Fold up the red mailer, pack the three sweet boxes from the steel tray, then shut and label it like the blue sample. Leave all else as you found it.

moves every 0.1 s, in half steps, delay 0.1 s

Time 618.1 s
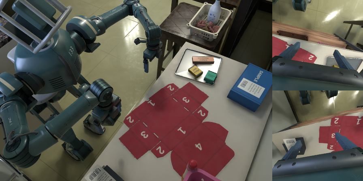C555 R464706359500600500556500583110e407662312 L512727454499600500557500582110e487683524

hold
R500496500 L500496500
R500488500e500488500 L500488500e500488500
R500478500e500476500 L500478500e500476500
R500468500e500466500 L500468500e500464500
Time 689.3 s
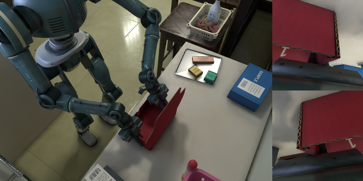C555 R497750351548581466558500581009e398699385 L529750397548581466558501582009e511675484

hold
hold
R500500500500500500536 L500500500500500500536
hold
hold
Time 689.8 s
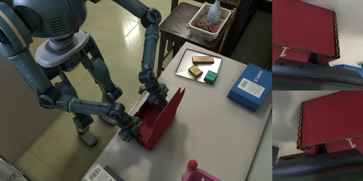C555 R497750351548581466558500581010e398699385 L529750397547581466558501582011e511675484

hold
hold
hold
R497494503 L498494501500498500500
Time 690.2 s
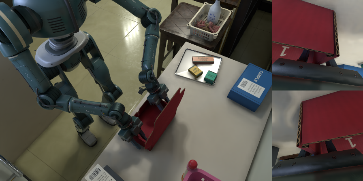C555 R497750351548581466558500581045e398699385 L529750397548581466558501582045e511675484

R492476507500498500500 L497474505502494499500
R485456510 L492450509
R479434513 L482428516500498500500
R469422516503500503500 L470418526501500504500e527466527
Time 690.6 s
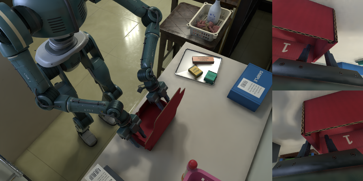C555 R495744352548581466557500582045e395700384 L528745398549581467556500583045e513673485

R452426524507498508500 L455426542506500510500e525466531
R436438527510498515500 L442442559512500516500e520472535
R421450532514498522500 L433456569516500521500e516478536
R420460530515498524500 L435466568516500521500e512482535
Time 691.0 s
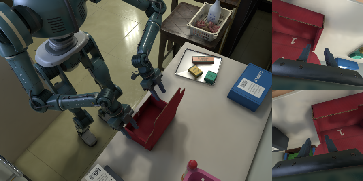C555 R483727358542586471557500582045e387700381 L517727408541587472556500583045e518665495

R435472523513498518500 L447476555513500518500e507490526
R458484516509498513500 L465484539508498512500e505492517
R480494507 L485494519505498506500
L495500504
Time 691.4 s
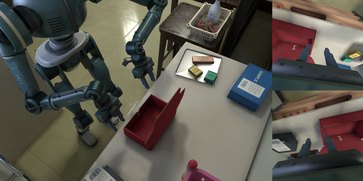C555 R470722362532592479555500583045e384700380 L507722419532592479555500583045e520663499

hold
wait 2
L500500500
R498500501
hold
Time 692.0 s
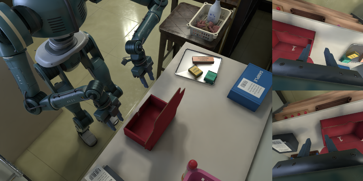C555 R470722362531593479555500583045e384700380 L507722419531593480555500583045e520663499

hold
R500500500
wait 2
B506501496
B519504488
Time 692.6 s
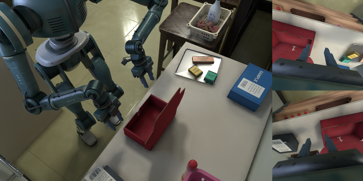C555 R470721362531593479556500583045e385700379 L507722418531593479556500583045e520663498

B535507479
B546509472
B550510469
R500500500 B546510472
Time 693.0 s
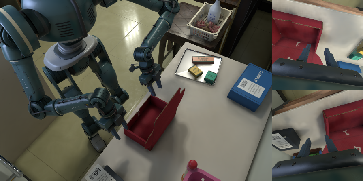C555 R478722347529593477562500579045e394700372 L519723401530593477562500579045e538663479

B536508478
B520504487
hold
hold
